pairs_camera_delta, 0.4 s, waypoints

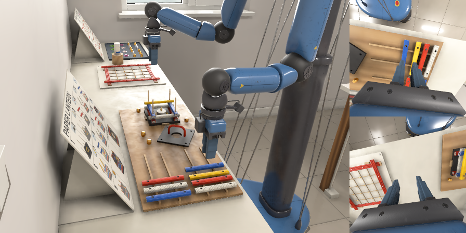R -101 -261 1437, -4 89 46, 26 45 -85, 45. L 102 105 923, -3 88 47, 25 46 -85, 20. Base. Camera 611, 3 -88 -47

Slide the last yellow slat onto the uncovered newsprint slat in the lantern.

R: position x=+0 y=+0 z=+0 | L: position x=+8 y=+41 z=-5 rotation rx=-0.5 ry=+0.0 rz=-0.1 | base forward=+0 left=+0 turn_left=+0.0
